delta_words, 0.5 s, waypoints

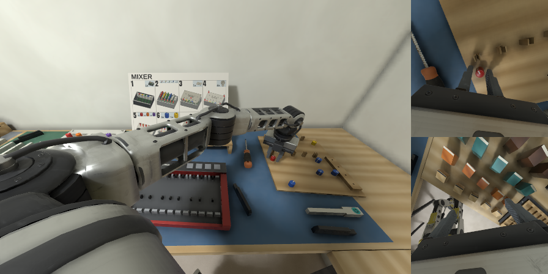R 474 211 -155, 0 100 0, 77 0 -64, 110. L 297 432 425, 5 100 8, 81 1 -58, 30. Base. Head 40 37. Camera 458, 0 61 80, 100 0 0

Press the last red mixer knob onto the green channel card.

R right 0 L up 19 near 1 tipaway 0 close 30 B500500500
